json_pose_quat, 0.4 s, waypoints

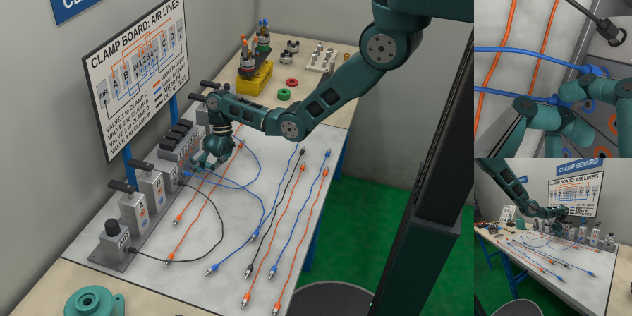R 554 1 37, 40 34 -85, 91 -11 39, 24, tips 0 29 107, 13 7 136, -14 8 135. Base. Camera 29 923 973, 31 -71 -64, -92 -40 0
{"arm": {"position": [0.554, 0.001, 0.037], "rotation": [0.016, 0.693, 0.666, 0.276], "gripper": 0.024, "thumb": [0.000, 0.029, 0.107], "index": [0.013, 0.007, 0.136], "middle": [-0.014, 0.008, 0.135]}, "base": [0.000, 0.000, 0.000]}

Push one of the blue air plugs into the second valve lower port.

{"arm": {"position": [0.558, 0.002, 0.037], "rotation": [0.006, 0.708, 0.657, 0.259], "gripper": 0.009, "thumb": [0.000, 0.029, 0.106], "index": [0.003, 0.001, 0.128], "middle": [-0.005, 0.003, 0.130]}}
